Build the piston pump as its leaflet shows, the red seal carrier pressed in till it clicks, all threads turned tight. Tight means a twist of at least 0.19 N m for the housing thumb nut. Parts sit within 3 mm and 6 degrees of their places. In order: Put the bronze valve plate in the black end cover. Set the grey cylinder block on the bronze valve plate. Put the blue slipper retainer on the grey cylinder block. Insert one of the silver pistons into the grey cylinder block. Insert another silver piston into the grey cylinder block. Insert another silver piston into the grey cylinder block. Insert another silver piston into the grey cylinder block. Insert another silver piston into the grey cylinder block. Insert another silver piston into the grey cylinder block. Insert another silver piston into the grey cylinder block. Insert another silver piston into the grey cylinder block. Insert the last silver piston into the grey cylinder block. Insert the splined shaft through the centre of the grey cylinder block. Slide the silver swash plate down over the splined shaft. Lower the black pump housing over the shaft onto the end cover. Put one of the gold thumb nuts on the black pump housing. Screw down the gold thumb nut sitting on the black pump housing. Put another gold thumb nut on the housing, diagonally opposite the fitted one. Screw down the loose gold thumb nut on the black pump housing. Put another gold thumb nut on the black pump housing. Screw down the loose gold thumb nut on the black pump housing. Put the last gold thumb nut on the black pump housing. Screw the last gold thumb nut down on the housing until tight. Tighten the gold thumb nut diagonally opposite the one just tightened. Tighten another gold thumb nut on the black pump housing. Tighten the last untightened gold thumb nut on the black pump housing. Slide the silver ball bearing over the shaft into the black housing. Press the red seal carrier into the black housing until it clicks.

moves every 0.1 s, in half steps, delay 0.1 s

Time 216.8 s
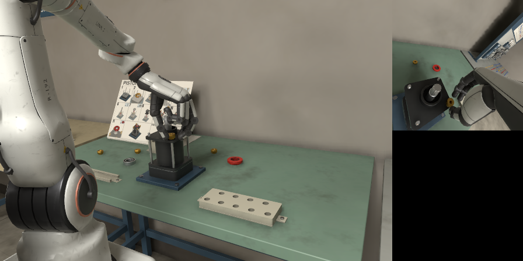C516 R482565471500600500600500506029t518538677i533588677m509590677r486557594l470555585e436471367

R501500526t505505500
R503500527t508507499
R491498523t509511499
R476498516t508514498
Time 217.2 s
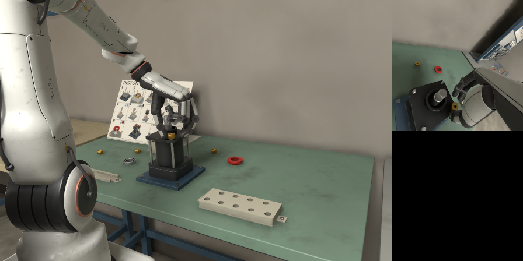C516 R481565476500600499600500506034t519535678i533590678m509590677r486557594l470555585e437471371

R466498503t504511499
R464500490t499501500
R475500479t497496500
R486502469
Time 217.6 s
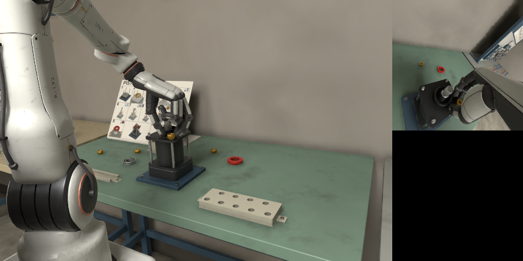C516 R475565477502600500600498506027t524546676i533590678m510599680r486557594l470555585e437471370

R495502462t498497500m499489497
R503502460m499487496
R518504469i498492498m499488497
R532502484i497488497m499498500
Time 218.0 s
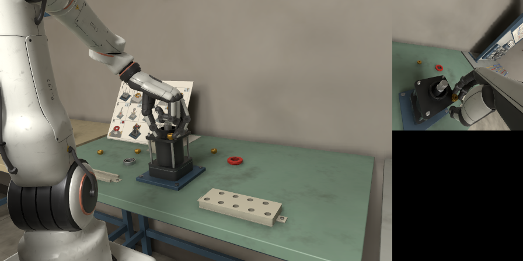C516 R476565470501600501600499506030t521542676i535599680m509589677r486557594l470555585e436471363

R537500501i498490497m500503501
R533500515i500497499
R517500522i501501501
R502498524i501503501
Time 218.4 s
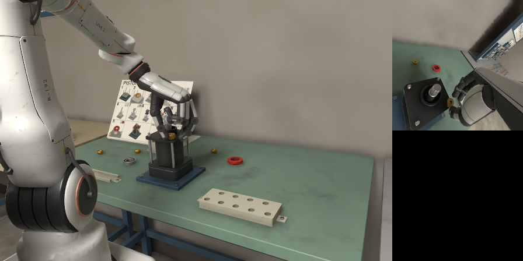C516 R482565471500600500600500506029t518539677i533588677m509590677r486557594l470555585e436471367

R501500526t506505500
R503500527t508507499
R491498523t510511499
R478500517t509514498
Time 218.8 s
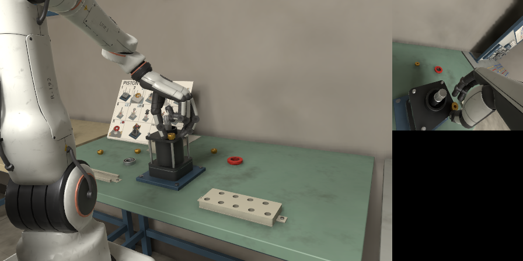C516 R481565476500600499600500506035t519534678i534590678m509590678r486557594l470555585e437471371

R465500505t505511498
R461500491t499501500
R474498478t497497501
R487500467t496495501
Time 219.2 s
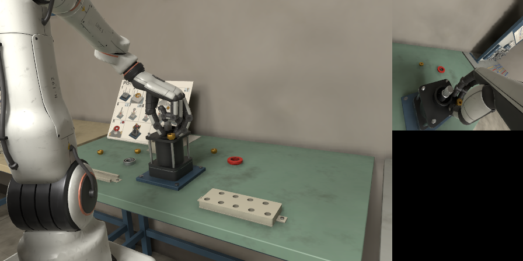C516 R475565477502600500600498506027t524546676i534590678m510599680r486557594l470555585e437471370

R497502461m499488497
R503502463m499486497
R518502469i498492499m500488497
R529502482i497488498m500498499
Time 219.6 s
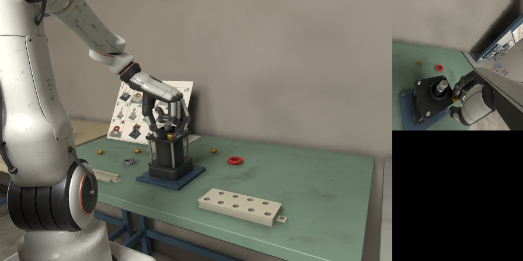C516 R476565470501600501600499507030t521542677i536599679m509588677r486557594l470555585e436471363

R517502510i497490498m500503501
R501500531i499496499m500505501
R495500525i500501500
Ri501501500
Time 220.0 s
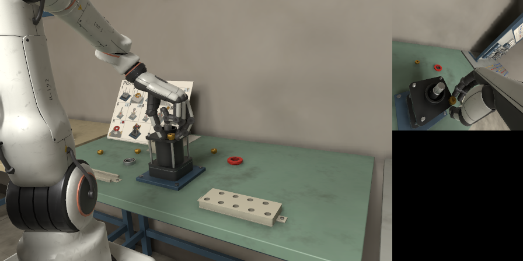C516 R478565473501600500600499506026t521542677i533588678m509590678r486557594l470555585e436471368

hold
R501498498i501501500
hold
hold
Rt500497500i500504500m500504500
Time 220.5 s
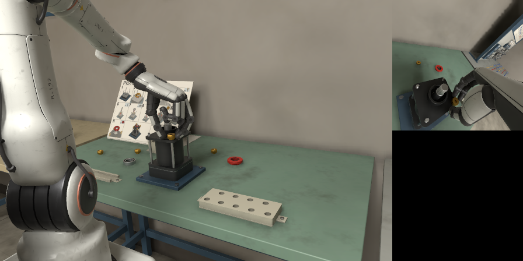C516 R478565473501600500600499506027t521542677i534590678m509591678r486557594l470555585e436471368

hold
Rm500503500
hold
R501492498
R501478498
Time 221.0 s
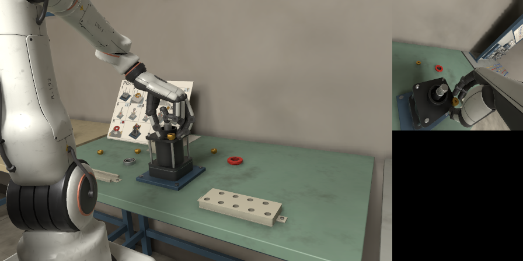C516 R478565473501600500600499506033t521539677i534594678m509594678r486557594l470555585e436471368

R500460500
R498450503500498500500
R490444517500492500500
R479440536500484500500
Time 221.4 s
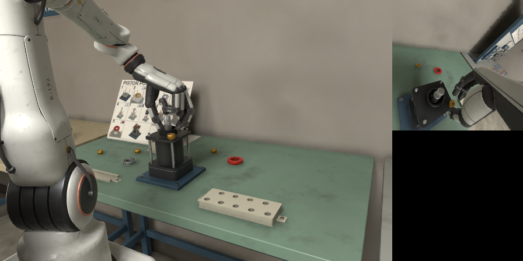C516 R477556474501600500600499507034t521539677i534594678m509594678r486557594l470555585e436471366

R471452550500476500500
R464466560500468500500
R462480564500466500500
R462488564502466501500
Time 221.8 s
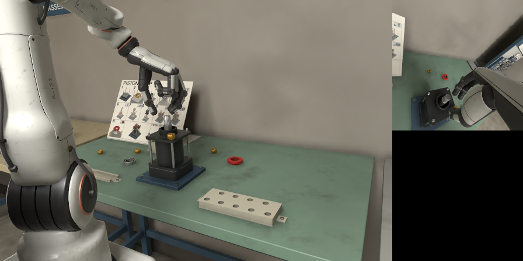C516 R471547486501600500596499527034t521539677i534594678m509594678r486557594l470555585e437471371

R462496564502464501500
R462500564502462501500
R462504564502464501500
R462504564503464502500
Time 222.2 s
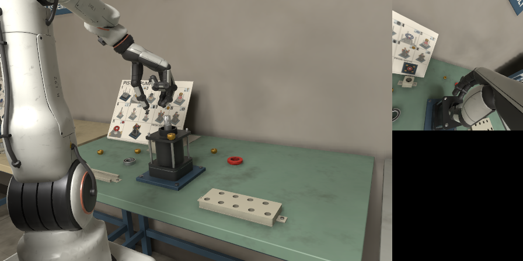C516 R462546501502600499585499552034t521539677i534594678m509594678r486557594l470555585e436472378

R462506564503464502500
R465510563503464502500
R465514563503464502500
R463516562503464502500
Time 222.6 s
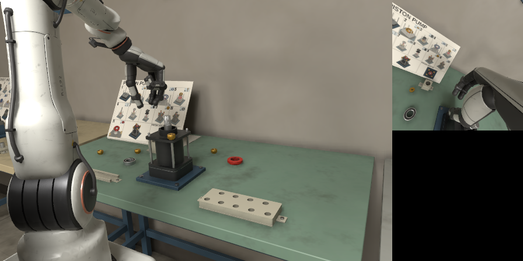C516 R454548515501600499568500573034t521539677i534594678m509594678r486557594l470555585e436473386

R464520560503464502500
R467526560503464502500
R469532556503464502500
R470538554503464502500
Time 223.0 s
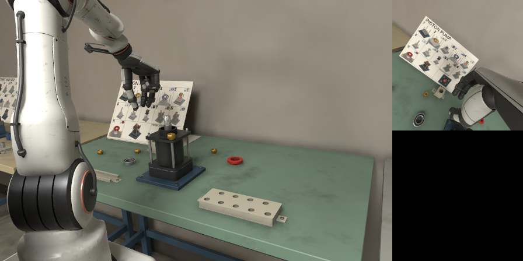C516 R446553529502600498545501589034t521539677i534594678m509594678r486557594l470555585e436475397

R473544549503466502500
R475552546505466503500
R477556540505466503500
R482560534503464502500
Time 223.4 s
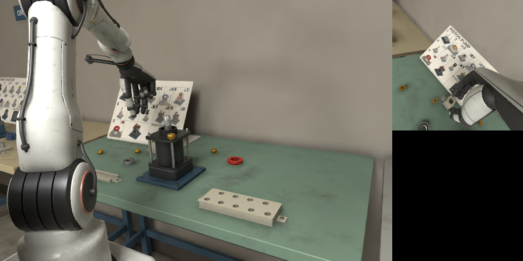C516 R440564540502600499520501598034t521539677i534594678m509594678r486557594l470555585e437479407

R485570529502464504500
R489580523502466504500
R492582518503472502500
R496582511503480502500
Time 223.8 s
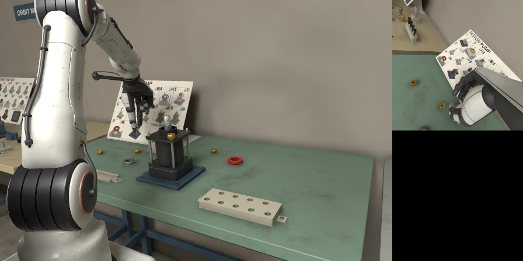C516 R436580547501600499493501600034t521539677i534594678m509594678r486557594l470555585e438485417

R498572503503488502500
R501558498
R502538497
R502516497
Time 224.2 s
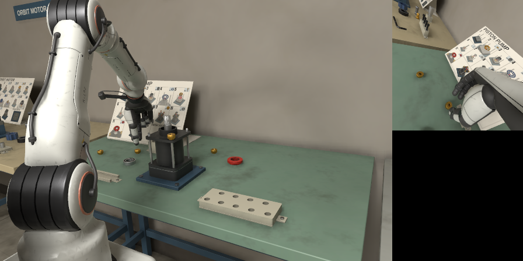C516 R435594548501600500485500599034t521539677i534594678m509594678r486557594l470555585e439488422

hold
R501500498500500500500
R501498498
hold
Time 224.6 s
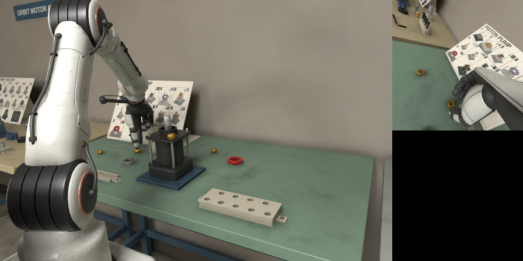C516 R435595548501600500485500599034t521539677i534594678m509594678r486557594l470555585e439488422

hold
hold
hold
R500496496
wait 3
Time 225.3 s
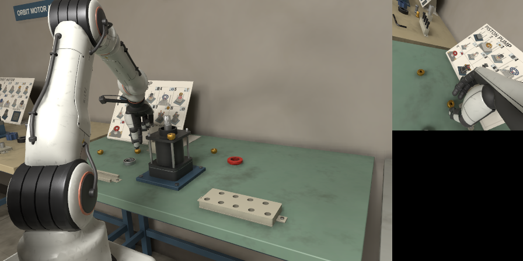C516 R435595548501600500485500599034t521539677i534594678m509594678r486557594l470555585e439488422

R499514497
R498528496
R499532495499500502500
R500524496
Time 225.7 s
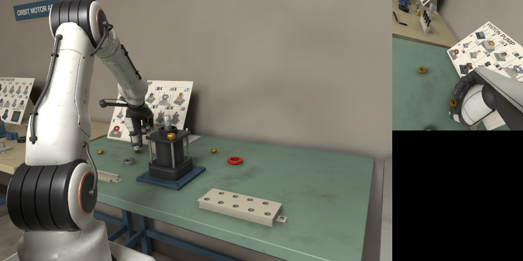C516 R435600547500600500485500599034t521539677i534594678m509594678r486557594l470555585e439489424

R502518497
R499514497
R499506497
hold
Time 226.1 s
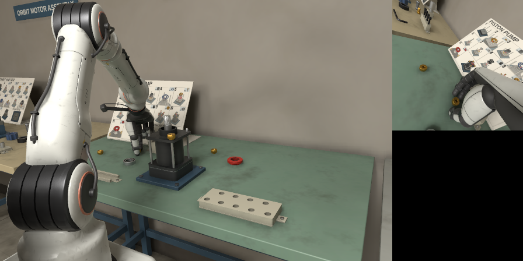C516 R435603548500600500485500599034t521539677i534594678m509594678r486557594l470555585e439490425

hold
Rt500506500i500496500m500495500
hold
Ri500496500m500495500
R499506497t501507499i500496500m500495500
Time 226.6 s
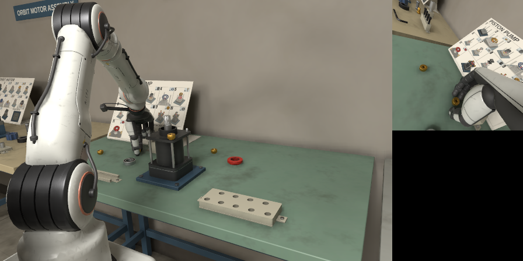C516 R435603547500600499485501599029t521540677i534590678m509590678r486557594l470555585e439490425

Rt501507499i500496500m500495500
Ri500496500m500495500
Rt500506500i500496500m500495500
Rt500506500i500496500m500495500
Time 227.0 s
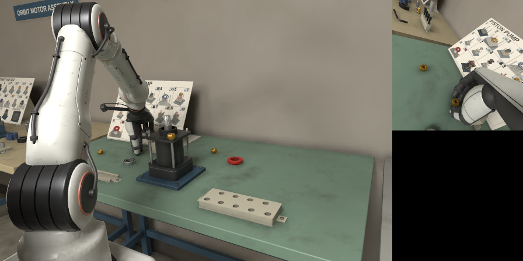C516 R435603547500600499485501599020t521544677i534586678m509585678r486557594l470555585e439490425

Rt500501500i500496501m500500499
Ri500495500m500501499
Rt501509498i499499499m500496499l500500499
Rt501517496i498496498m500492498r500501497l500501497
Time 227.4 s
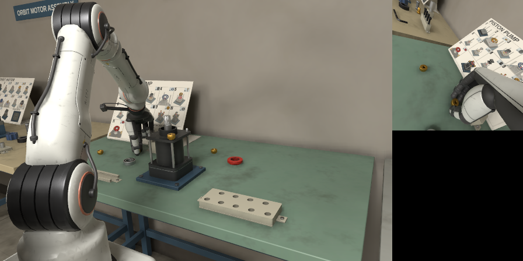C516 R435603548500600499485501599019t521543677i534582679m509584678r486557594l470555585e439490425

Rt502525493i498493497m499490497r500500496l501500496
Rt502524493i498491497m499490496r500500496l501501496
R499500497r500500496l501501496
R499488497m500489495r500500496l501501496
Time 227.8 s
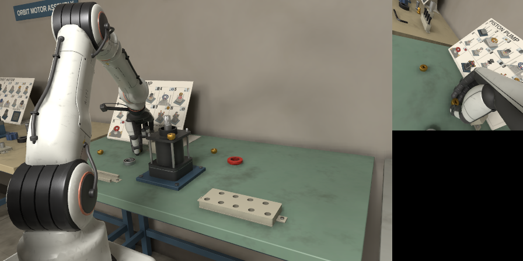C516 R435603547500600499485501599015t521547677i534583678m508582678r486557589l470556580e439490424

R502472497r500501496
R504454493500504500500r500501496l500501497
R510440487500512500500r499501496l500501497
R516430477500518500500
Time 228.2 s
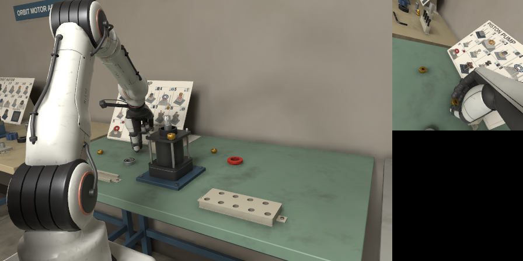C516 R435596547500600499488501599015t521547677i533583678m509583678r486558584l470557576e439487420

R528424465500526500500r499501497l500501497
R539422453500532500500
R547428444498536499500
R552434435498536499500r500502498l500501499
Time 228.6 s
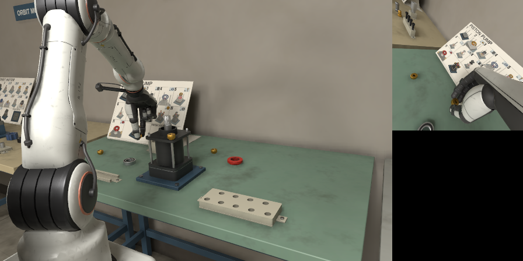C516 R442580538499600501509499600015t521547677i533583678m509583678r486558581l469559573e439479406

R555442430498536499500
R559446428497536498500
R562452427497538498500
R560454426497536498500
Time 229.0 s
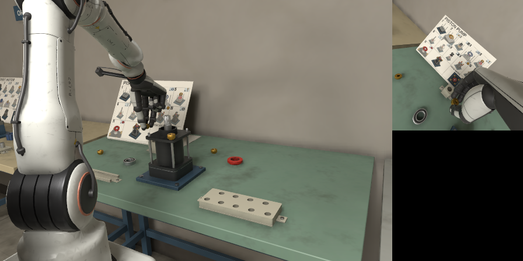C516 R454568524499600501536499593015t521547677i533583678m509583678r486560580l469560572e438474390

R559458428497532498500
R554464436497528498500
R543474447497520498500
R534482458497510498500
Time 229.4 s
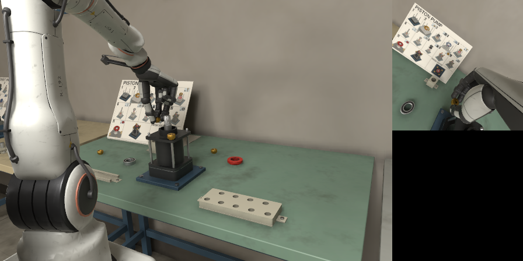C516 R465560510499600502556499583015t521547677i533583678m509583678r486560580l469560572e438472378

R525494469497506498500
R518508478
R510514487
R506508494
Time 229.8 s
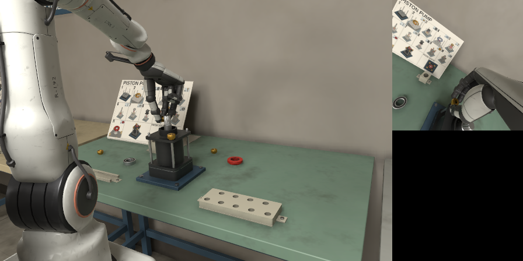C516 R470560504500600500559500580015t521547677i533583678m509583678r486560580l469560572e437471375

R502502497498500499500
R501498498
hold
hold
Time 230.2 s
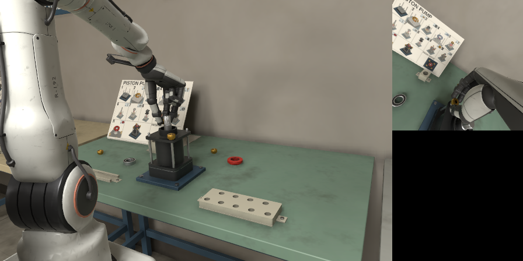C516 R471561503500600500559500580015t521547677i533583678m509583678r486560580l469560572e437471375

hold
R503502499498500496500t501521493m499488494r500502499
R503506502495500492500
R502508501497500494500
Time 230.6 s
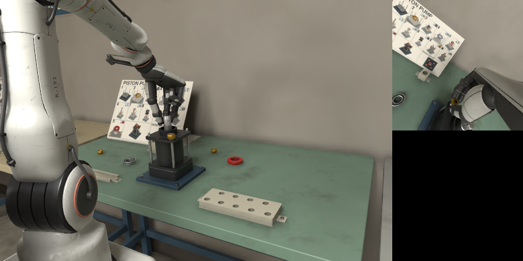C516 R471562504503600498559500580014t521547677i533583678m508582678r486561579l469560572e438471377

R498508499
R499506497
R499506497
R504502498
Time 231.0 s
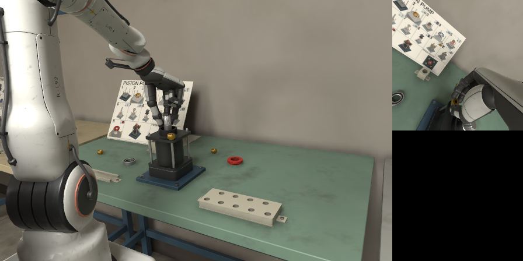C516 R471563504504600497559500580014t521547677i533583678m508582678r486562579l469560572e438472377

R505500499
R503500499
R501502498
R501504498
